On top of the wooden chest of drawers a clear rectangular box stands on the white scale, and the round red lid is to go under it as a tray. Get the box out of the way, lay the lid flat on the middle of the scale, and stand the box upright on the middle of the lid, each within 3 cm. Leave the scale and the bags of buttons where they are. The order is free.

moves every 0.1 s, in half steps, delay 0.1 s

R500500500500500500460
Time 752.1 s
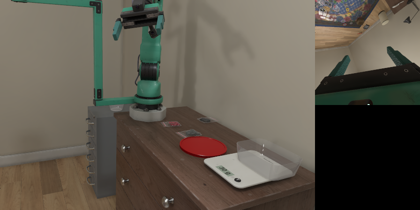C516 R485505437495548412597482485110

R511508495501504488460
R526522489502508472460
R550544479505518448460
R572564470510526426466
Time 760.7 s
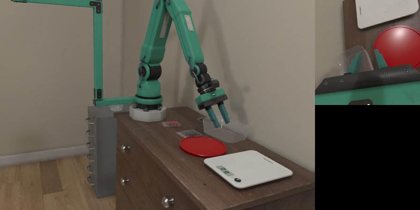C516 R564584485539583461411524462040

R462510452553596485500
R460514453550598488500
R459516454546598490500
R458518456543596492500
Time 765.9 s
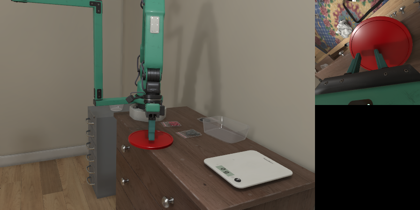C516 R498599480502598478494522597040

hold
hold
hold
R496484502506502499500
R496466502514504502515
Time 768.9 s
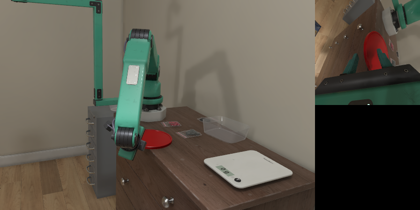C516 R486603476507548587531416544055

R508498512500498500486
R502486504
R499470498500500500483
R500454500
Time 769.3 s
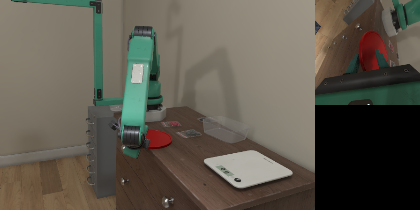C516 R488602478505548587530416545038

R502444504500500500493
R505436511500498500500
R509432513500498500493
R511438517500496500500
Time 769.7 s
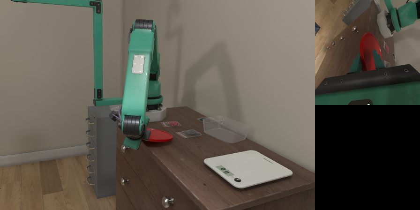C516 R488592479505549587530416545024

R511448517500496500476
R508462516
R507476510
R504488504
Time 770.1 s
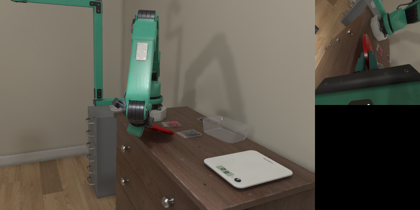C516 R489584482503548588528415545009

R505490502
R504480500
R504466500
R502456499500500500500
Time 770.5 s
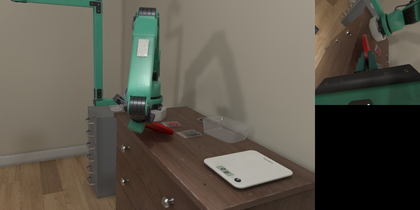C516 R490581482503549587529416546008

R500458500
R500470500
hold
hold
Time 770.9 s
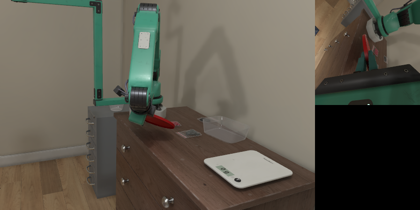C516 R490575482502549587529416546008

hold
hold
R501478497491494491500
R505458493478484480500
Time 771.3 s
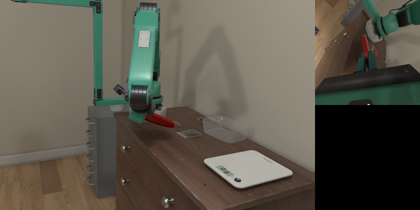C516 R490574482502549587528416547008

R519440479461466463500
R534434465450448449500
R550440452446432442500
R562452446445420440500
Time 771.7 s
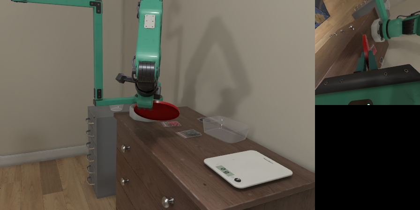C516 R495564477498570572492428569008

R570464444447412444500
R577468443449408447500
R578474445451404451500
R580478446451400455500
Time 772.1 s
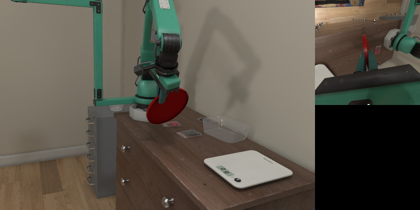C516 R508558468492589544437461567008

R580484450451398460500
R583488451451398464500
R585492455451396469500
R586496457449396474500
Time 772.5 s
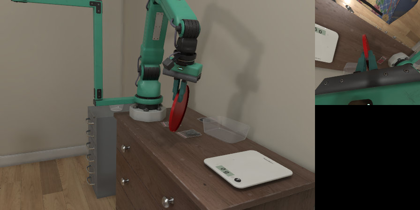C516 R522556460496599513403493525008

R589500459447396480500
R590504461445396485500
R594508464442396491500
R596510467439398495500
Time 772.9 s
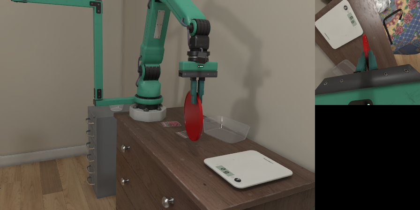C516 R537557453507598483406501466008

R597516471435400499500
R596520474432402503500
R597524475428406509500
R599528479424408514500
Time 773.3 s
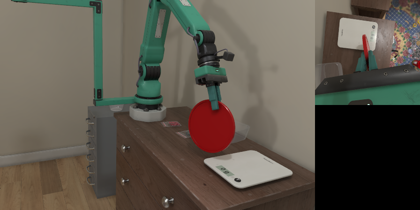C516 R553560449525586456439478424008

R600532481421414517500
R597534484418420519500
R590540488416428520500
R579546492419440521500
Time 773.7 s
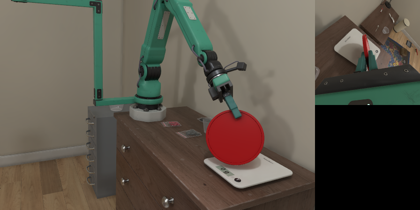C516 R569565445543564437481437424008

R555556494432456516500
R530564498445472512500
R513562500462484506500
R504554500477492503500
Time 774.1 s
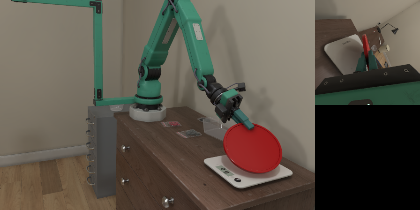C516 R576575445554544428501414448008

R500534500487496500500
R500518500494498501538
hold
R500502500500500500500
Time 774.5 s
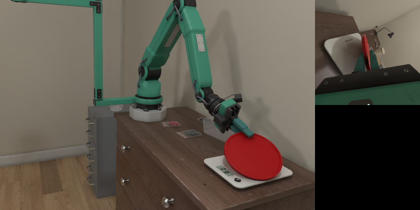C516 R576579445555540427502412453036

hold
R500502500
R499514503
R500526504
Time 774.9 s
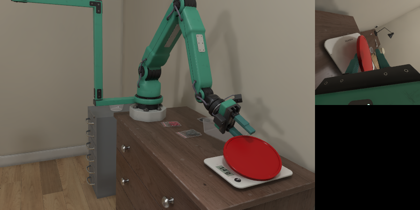C516 R576580445555540427502412453046

R500540509
R499548512500498500500
R499544512
R500534509
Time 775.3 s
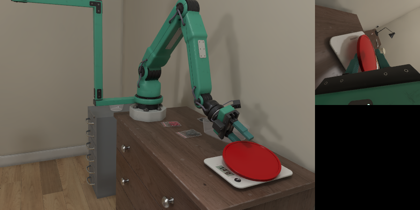C516 R576587447555540427502412453046

R500520504
hold
hold
hold
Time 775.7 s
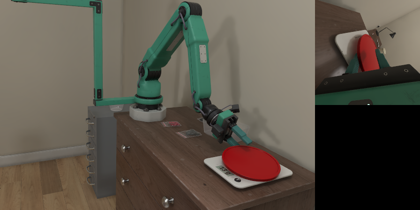C516 R576590447555540427502412453046

R496500513
R490500530500498500500
R484500544
R482498549500496500500
R481498550
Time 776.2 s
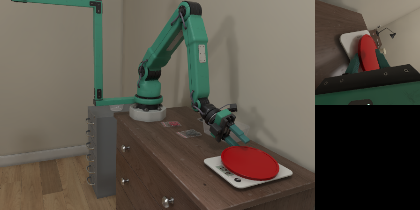C516 R574590452556540428503412453046

R481496547
R485482537504498503500
R488462526509500504500
R493442530527506495500
